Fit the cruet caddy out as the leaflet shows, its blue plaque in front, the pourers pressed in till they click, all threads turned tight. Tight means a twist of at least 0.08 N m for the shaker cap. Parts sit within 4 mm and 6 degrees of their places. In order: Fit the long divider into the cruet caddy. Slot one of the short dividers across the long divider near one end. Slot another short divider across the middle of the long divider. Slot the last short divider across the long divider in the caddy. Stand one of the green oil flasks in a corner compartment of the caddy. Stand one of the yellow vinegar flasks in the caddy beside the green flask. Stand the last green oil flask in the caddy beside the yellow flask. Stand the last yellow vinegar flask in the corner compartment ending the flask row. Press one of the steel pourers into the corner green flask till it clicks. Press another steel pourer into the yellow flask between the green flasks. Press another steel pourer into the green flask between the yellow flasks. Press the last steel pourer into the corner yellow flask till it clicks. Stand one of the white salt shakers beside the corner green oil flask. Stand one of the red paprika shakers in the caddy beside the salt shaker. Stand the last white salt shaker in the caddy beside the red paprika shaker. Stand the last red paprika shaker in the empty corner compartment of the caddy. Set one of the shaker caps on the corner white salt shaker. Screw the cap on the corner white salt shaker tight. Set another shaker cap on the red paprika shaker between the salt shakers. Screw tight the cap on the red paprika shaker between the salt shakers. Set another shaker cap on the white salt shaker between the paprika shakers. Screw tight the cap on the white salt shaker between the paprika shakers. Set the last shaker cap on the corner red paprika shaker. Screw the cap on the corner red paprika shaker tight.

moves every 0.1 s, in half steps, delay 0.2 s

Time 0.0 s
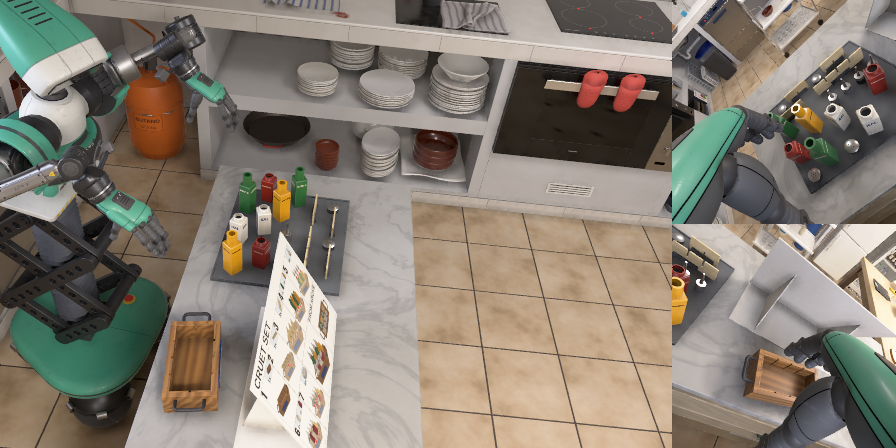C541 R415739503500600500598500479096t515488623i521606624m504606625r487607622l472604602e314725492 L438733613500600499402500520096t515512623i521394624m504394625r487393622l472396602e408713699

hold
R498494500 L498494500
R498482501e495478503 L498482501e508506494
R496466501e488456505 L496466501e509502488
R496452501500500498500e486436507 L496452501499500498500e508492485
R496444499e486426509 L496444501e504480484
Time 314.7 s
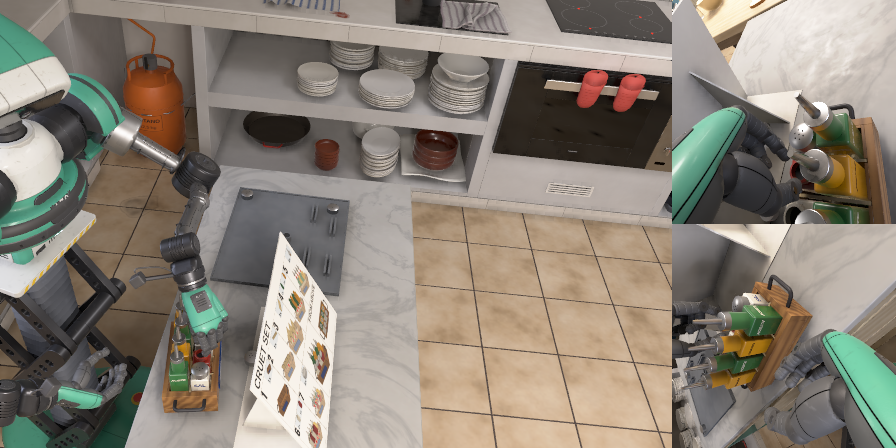C541 R410772446531508595561574474030t515524625i521570625m504569625r488570622l472572609e298725406 L453775461499600500436499577010t515470624i515434625m507456574r490460566l478461560e435743564

L500512502502582500500m500500501
L501502502500612500500
L501500502498618501500e523462522
L501498502498616501500
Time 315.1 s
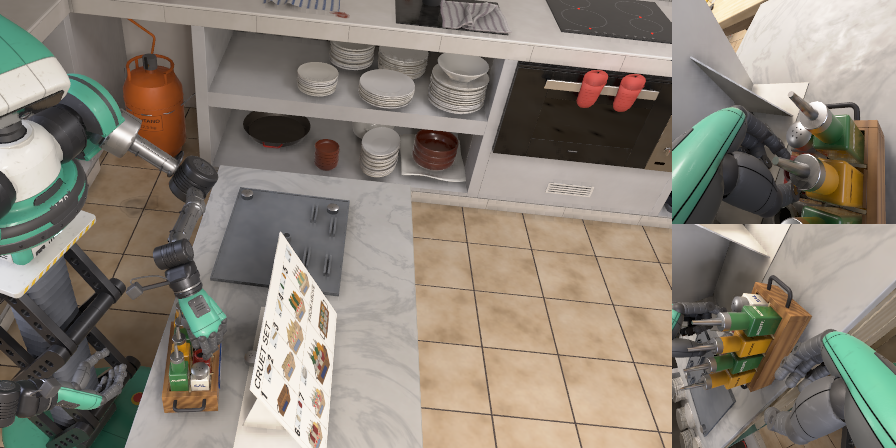C541 R410772446531508595561574474030t515524625i521570625m504569625r488570622l472572609e298725406 L452778461500600501442499581011t515471624i515435625m507456574r490460566l478461560e434744565

L500498500498614501500
L499492498498590501500t500502500i500498500
L499480498498550501500
L500478500500492502500e507486506
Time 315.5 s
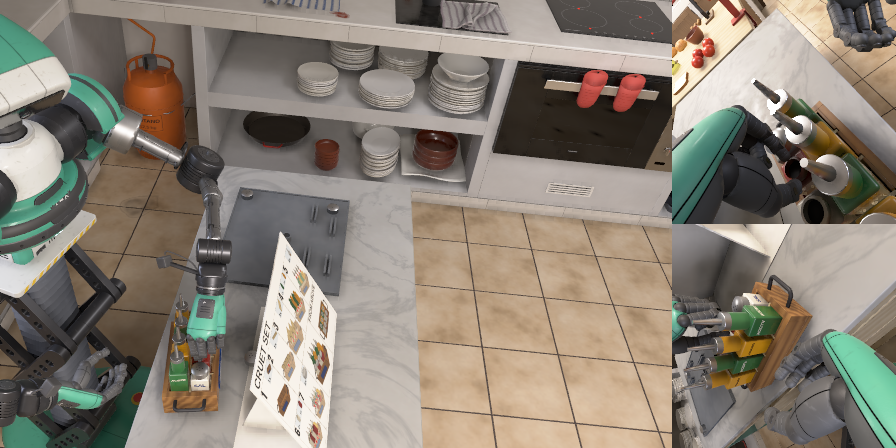C541 R410772446531508595561574474030t515524625i521570625m504569625r488570622l472572609e298725406 L453778462501600501516499599011t515471624i515434625m507456575r490460566l478461560e438737565

L500486502500436500500e496510532
L500496502500398500500e478546534
L498498500500382500500e470558515
L500498498500378498500t500499500i500501500
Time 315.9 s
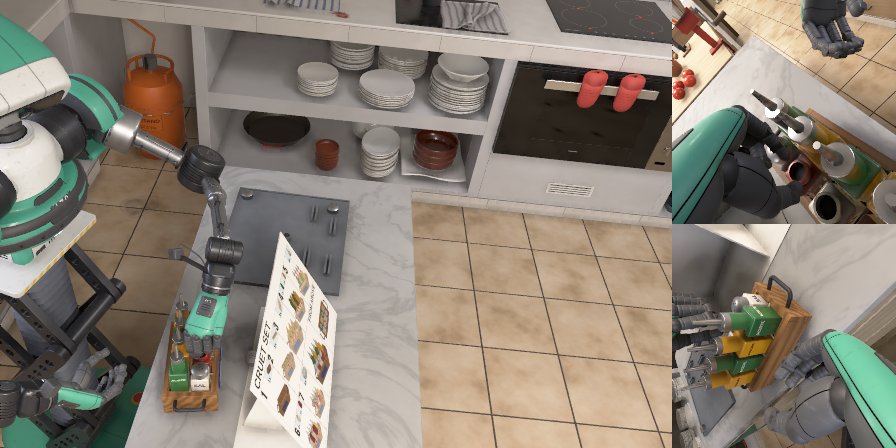C541 R410772446531508595561574474030t515524625i521570625m504569625r488570622l472572609e298725406 L453775461501600501520499598014t515473624i515433625m507456575r490460566l478461560e439736565

L501496496500376498500t501494499i501505499m500500498r500500499l501500499
L500502498499396498500t500499500i500501500m500500499l501500500
L499514498499440498500t500494499i500505499m500500499l500500499
L500522500500502498500t500502501i499499501m500500501r500500501l500500501
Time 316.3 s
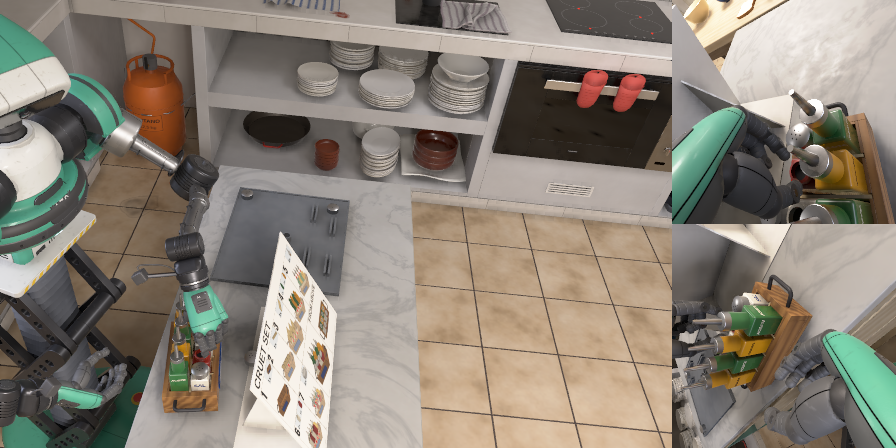C541 R410772446531508595561574474030t515524625i521570625m504569625r488570622l472572609e298725406 L453775461499600501443499582011t515472624i515434625m507456574r490460566l479461560e434745564

L500516500502562499500t500499500i500501500r500499500l500501500
L501506504502602500500t500503501i500498501r500500501l500500501
L501500502500616500500i500499500
L501498502498618501500t500502500
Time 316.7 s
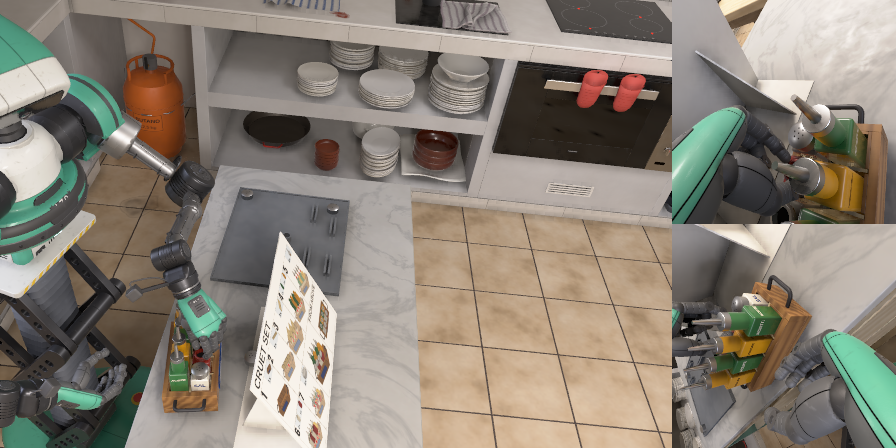C541 R410772446531508595561574474030t515524625i521570625m504569625r488570622l472572609e298725406 L452778461500600501436499577009t515470624i515436625m507456574r490460566l479461560e432747563

L500498500498618501500
L498494500497604503500t500502500i500498500r500500499
L499484498497564503500
L500478500498512501500i500499500
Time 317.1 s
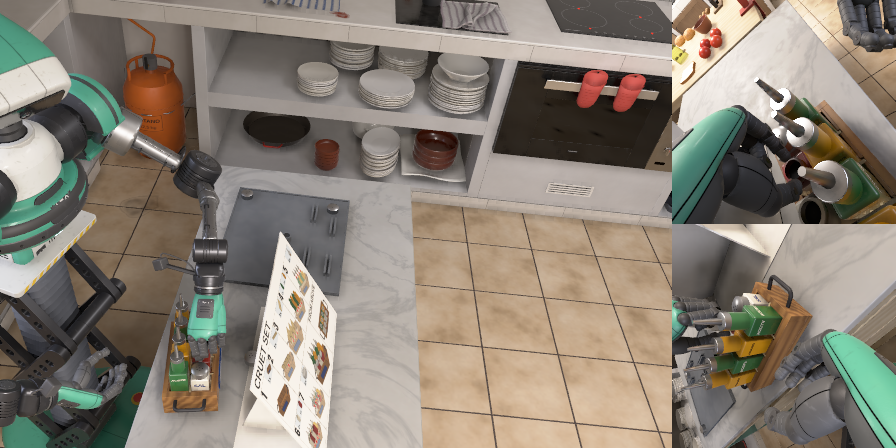C541 R410772446531508595561574474030t515524625i521570625m504569625r488570622l472572609e298725406 L453778462501600501510499600011t515472624i515434625m507456574r490460567l478461560e436741565

L500482500500452500500
L500494502502408500500
L498500501500388500500
L498500500499382498500t500499500
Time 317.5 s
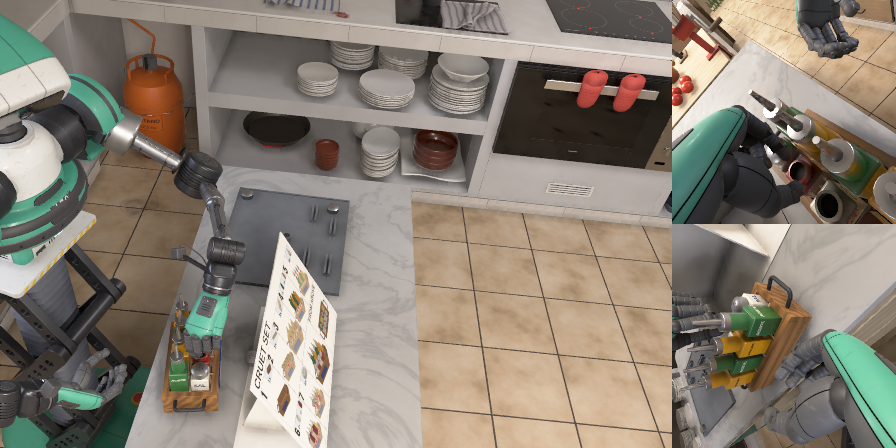C541 R410772445531508595561574474030t515524625i521570625m504569625r488570622l472572609e298725406 L453775461501600500525500597013t515473625i515433625m507456574r490460566l478461560e437739563

L499498498499380498500t500494499i500505499m500500499l501500499
L501498496500386498500t500499500i500502500m499500500
L500510498500424498500
L500520500500474498500
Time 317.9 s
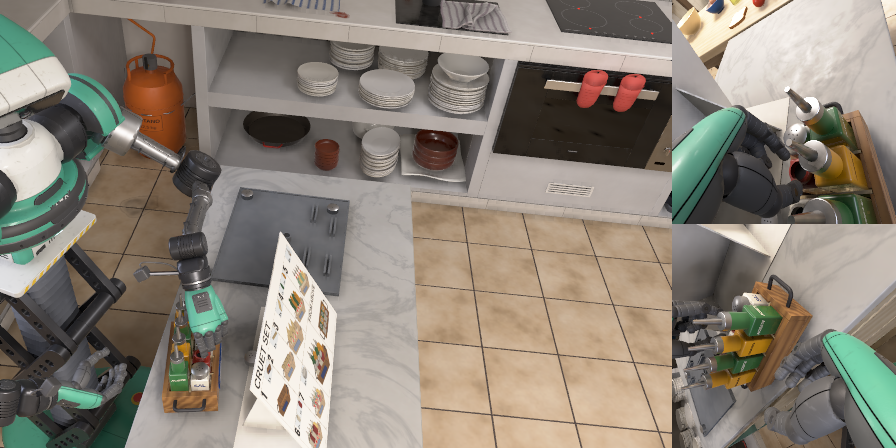C541 R410772446531508595561574474030t515524625i521570625m504569625r488570622l472572609e298725406 L452775462500600501449499586011t515472624i515434625m507456574r490460566l479461560e435743566

L500520502502540499500t500501500
L500510502502590500500e519476542
L501502502500614500500
L501498502498618501500
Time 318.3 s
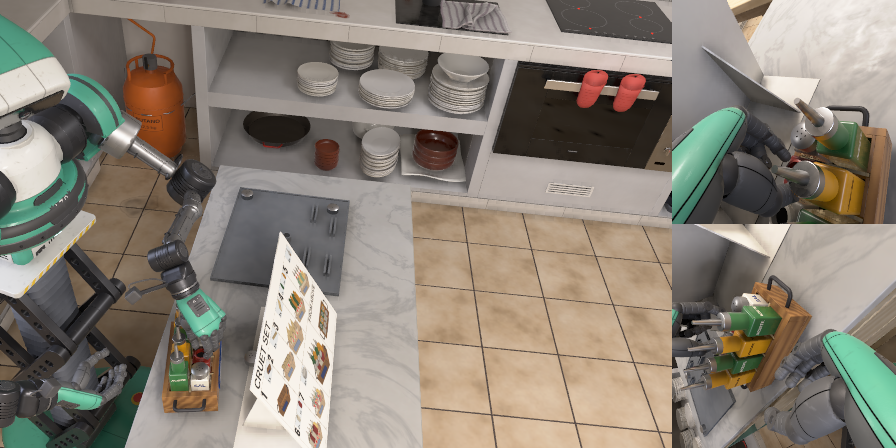C541 R410772445531508595561574474030t515524625i521570625m504569625r488570622l472572609e298725406 L452778461500600501431499572011t515472624i516435625m506456574r490460566l479461559e433745563

L500498500498616501500e519464490
L500498500498612501500
L499498498498582501500i499501500
L498498500497542503500i499500500
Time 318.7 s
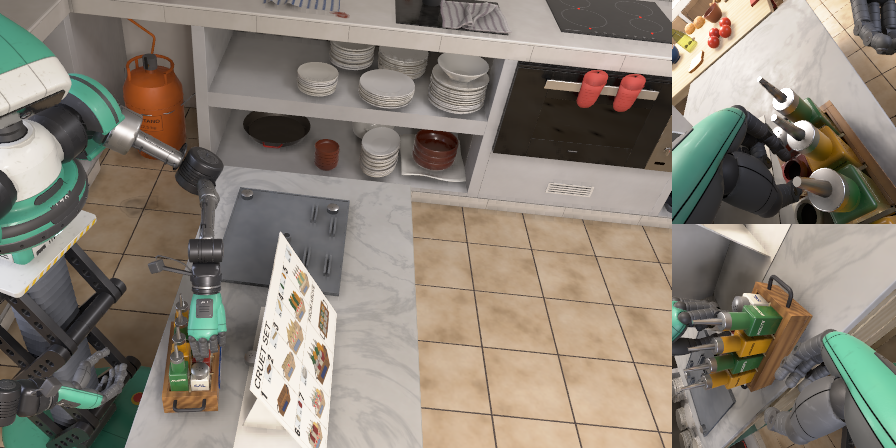C541 R410772446531508595561574474030t515524625i521570625m504569625r488570622l472572609e298725406 L453778462501600501501499600011t515472624i515434626m506456574r490460566l479461559e438739567

hold
hold
hold
hold
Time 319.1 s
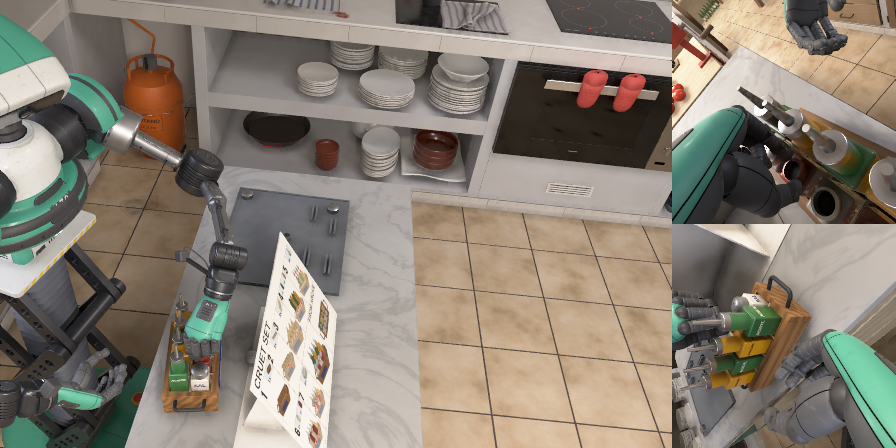C541 R410772445531508595561574474030t515524625i521570625m504569625r488570622l472572609e298725406 L452778461501600499538500593011t515472624i515434626m506456574r490460566l479461559e438736562

L500488498t500501500
L500478498502492500500t500502500i500499500
L500480498502454499500
L500494500502414499500e491524537
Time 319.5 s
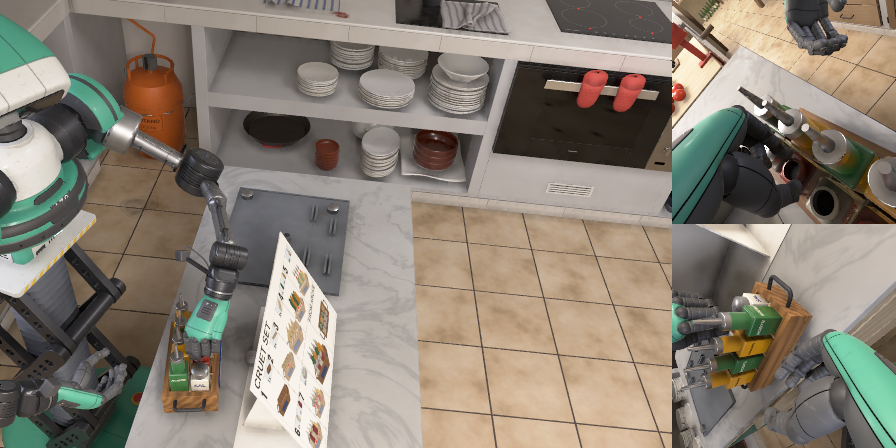C541 R410772446531508595561574474030t515524625i521570625m504569625r488570622l472572609e298725406 L452778461500600499537500593012t515472624i515434626m506456574r490460566l479461559e438736562

L500500502500390498500
L498498500498384500500t500498500i500501500
L499496498499382498500
L499500498499384498500
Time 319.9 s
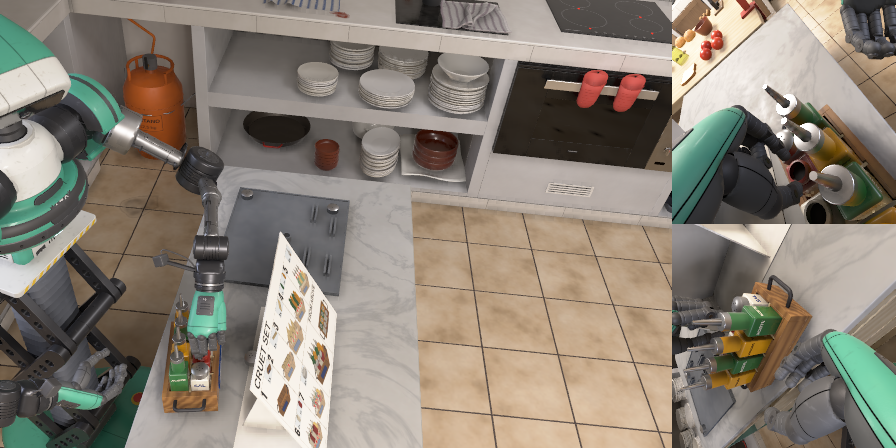C541 R410772446531508595561574474030t515524625i521570625m504569625r488570622l472572609e298725406 L453776461500600501490499600014t515474624i515433626m506456574r490460566l479461559e437739567

L500508498499416498500
L500520500500460498500
L500526500
L500524500
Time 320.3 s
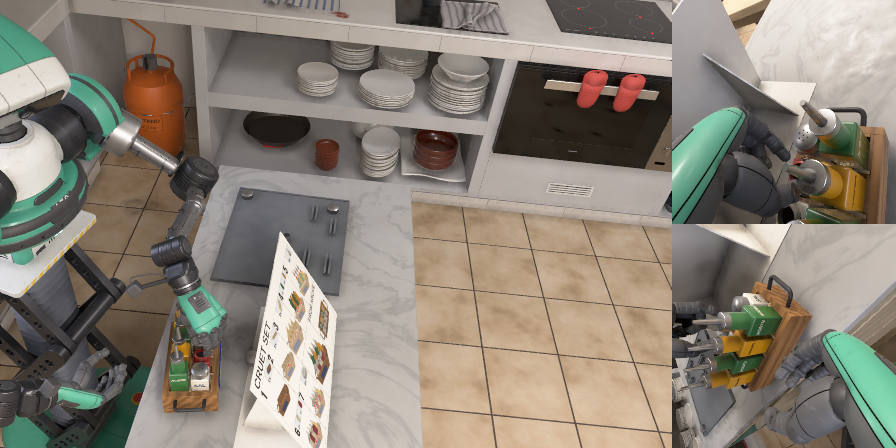C541 R410772446531508595561574474030t515524625i521570625m504569625r488570622l472572609e298725406 L452776461499600499426500567011t515472624i515434626m506456574r490460566l479461559e434744562

L500516500
hold
Lt501499500
Lt501498500i500502499
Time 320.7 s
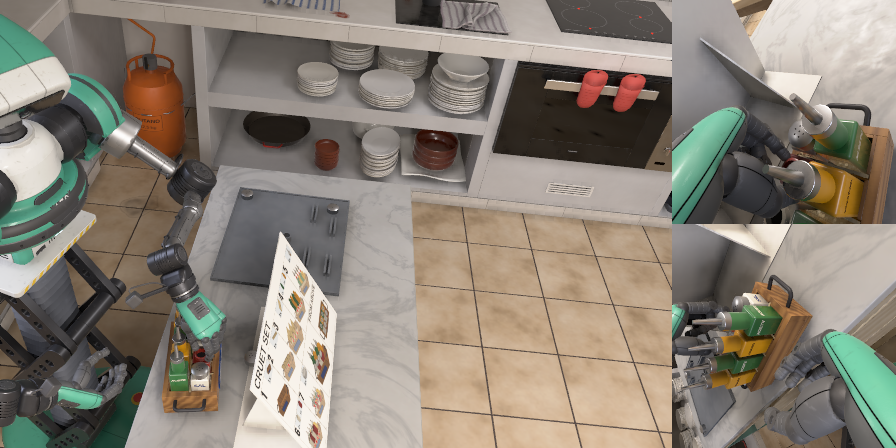C541 R410772446531508595561574474030t515524625i521570625m504569625r488570622l472572609e298725406 L453780461500600500423500564013t514473625i515434626m506456574r490460566l479461559e433745562

hold
L500504502500506500500
L500506502500520500500
L500506502500532500500t502497500i500502500
L501508502502540500500
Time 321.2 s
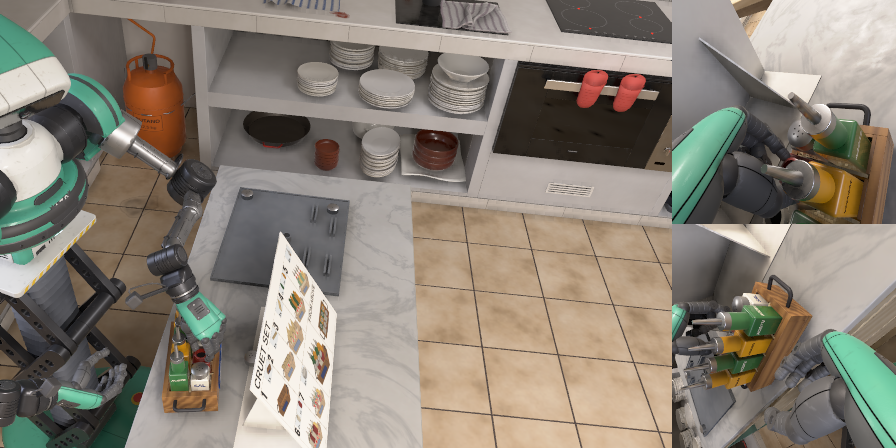C541 R410772446531508595561574474030t515524625i521570625m504569625r488570622l472572609e298725406 L453780461500600500424500565013t514473625i515434625m506456574r490460566l479461559e433745562

L501510502502542500500t500497499
L501512502500542500500i500504499
L500512502500542502500t497497499
L501512502501542502500
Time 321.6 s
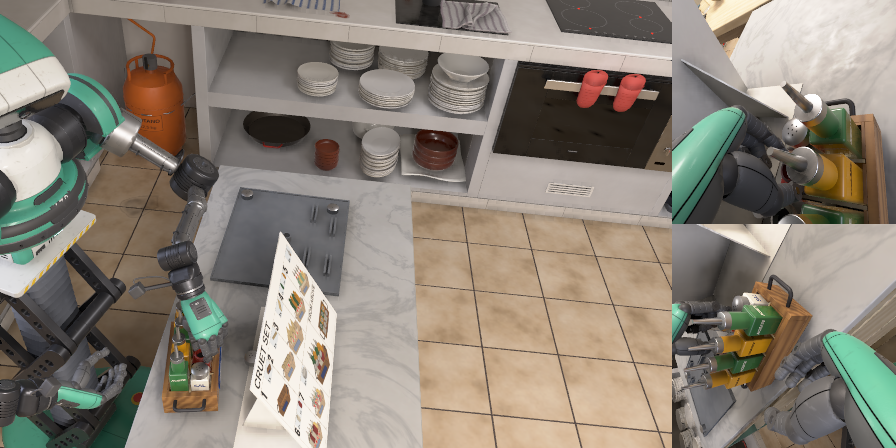C541 R410772446531508595561574474030t515524625i521570625m504569625r488570622l472572609e298725406 L453780461501600500442500581012t518472625i515433626m506456574r490460566l479461559e434744565

L504512501502542500500t496499500i500503500
L501512502502542500500t498495499i501505499m500500499
L500512502502542500500t499491498i501507499m500500497r500500497l500500497
L498512501501542502500t501493498i501505499
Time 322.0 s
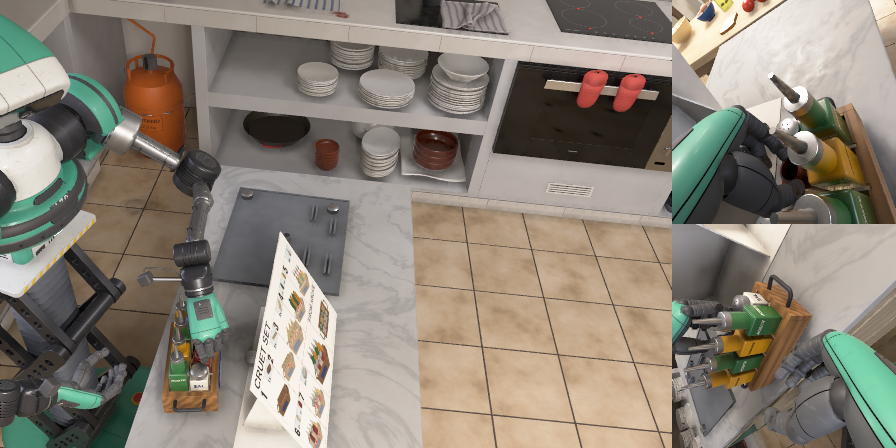C541 R410772446531508595561574474030t515524625i521570625m504569625r488570622l472572609e298725406 L453780461501600500467500594013t517473625i515434625m506456574r490460566l479461559e436742568

L498512501501538502500m500500497r500500497
L496512499501528502500t499495499i501504499m500500497r500500497l500500498
L494510499502520500500m500500497r500499498l500499498
L494510499504516501500m500500497
